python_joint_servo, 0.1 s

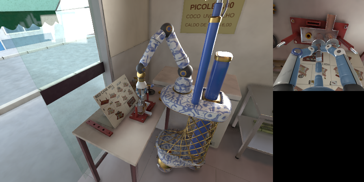R joints 6 25 45 128 -28 37 -6, 350 194 156, -1 0 -100, 41 91 0, 9, tips 0 -12 145, 11 7 145, -10 6 145. Torso joints 592. Base. Camera -50 1011 772, 41 -74 -53, -89 -46 -4
arm.servo_j([0.099, 0.440, 0.781, 2.235, -0.496, 0.654, -0.102])
arm.gripper.move(0.009)
arm.move_thumb(0.000, -0.012, 0.145)
arm.move_index(0.011, 0.007, 0.145)
arm.move_middle(-0.010, 0.006, 0.145)
torso.move(0.592)
base.move(0.000, 0.000, 0.000)

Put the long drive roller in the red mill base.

arm.servo_j([0.095, 0.440, 0.774, 2.249, -0.506, 0.627, -0.094])
arm.gripper.move(0.036)
arm.move_thumb(0.000, 0.019, 0.123)
arm.move_index(-0.026, -0.016, 0.108)
arm.move_middle(0.026, -0.013, 0.110)
